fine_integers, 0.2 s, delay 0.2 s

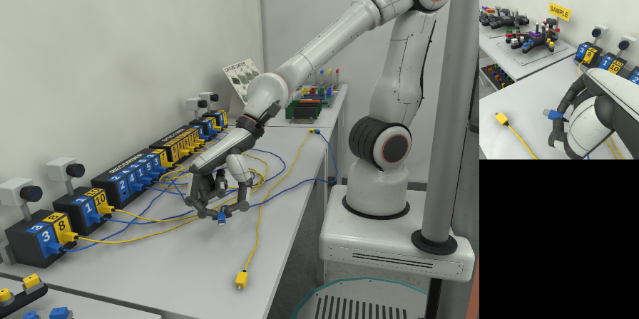R 362 330 60, -16 34 -93, 91 42 0, 1, tips 24 50 154, 26 82 157, 9 64 89, -14 61 79, -31 59 72. Base. Camera 86 891 429, 35 -87 -36, -94 -34 -8
36178,33016,6009,-15009,-23613,-2967,107,2424,5043,15391,2558,8180,15666,920,6379,8941,-1434,6119,7946,-3128,5940,7241,0,0,0

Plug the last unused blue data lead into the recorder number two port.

39212,31834,5939,-17851,-22010,-3458,0,2569,6074,14950,2765,7069,15092,922,6389,8944,-1455,6161,7904,-3069,5934,7244,-1,1,2
